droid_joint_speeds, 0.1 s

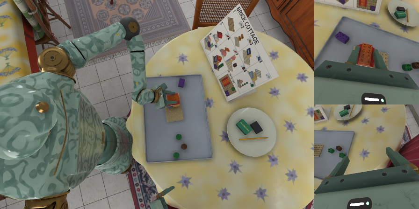R joints 5 59 -10 129 57 -62 -141, 465 -296 165, 72 26 -64, 34 -94 0, 110. L joints 88 39 -123 119 35 -91 -36, 496 193 93, 79 8 -61, 11 -99 1, 41. Torso joints 305. Base. Camera 384 -83 1039, 2 25 -97, 100 -6 1

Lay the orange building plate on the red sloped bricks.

[0.00, 0.00, 0.00, 0.00, 0.00, 0.00, 0.00, 0.00, 0.05, 0.01, 0.02, 0.02, 0.10, 0.03, -0.07, 0.58, 0.000, 0.000, 0.000, 0.00]
